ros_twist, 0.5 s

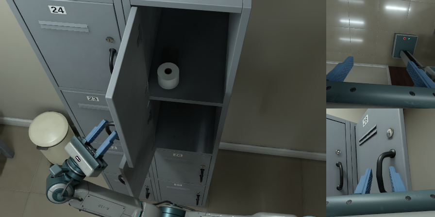R 622 -424 621, -58 -68 45, -76 65 0, 34. L 354 531 734, 0 0 -100, 0 -100 0, 110. Camera 390 -30 1477, 10 -48 -87, -99 -14 -4

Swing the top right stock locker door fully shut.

right_twist: {linear: {x: 0.000, y: -0.001, z: 0.000}, angular: {x: 0.00, y: 0.00, z: 0.00}}
right_gripper: {position: 0.000}
left_twist: {linear: {x: -0.001, y: 0.000, z: 0.000}, angular: {x: 0.00, y: 0.00, z: 0.00}}
left_gripper: {position: 0.110}
